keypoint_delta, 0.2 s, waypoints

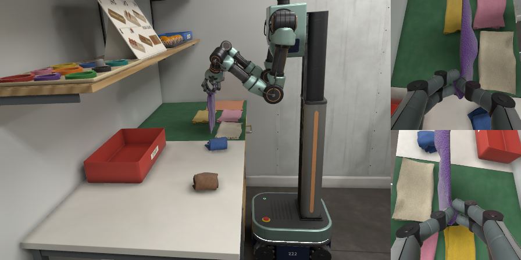R 86 359 1896, -36 82 -45, -93 -33 15, 0, tips 0 -10 143, 12 3 147, -12 6 144. L 51 359 1681, -20 82 54, 93 33 -15, 0, tips 0 9 143, 12 -3 146, -12 -6 143. Base. Camera 630, -2 32 95, 100 7 0

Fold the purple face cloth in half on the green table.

R486520500504502500504502500t500520490i500478487m500488494 L486520505502502498502502498t500482490i500520489m500509496 B500500500
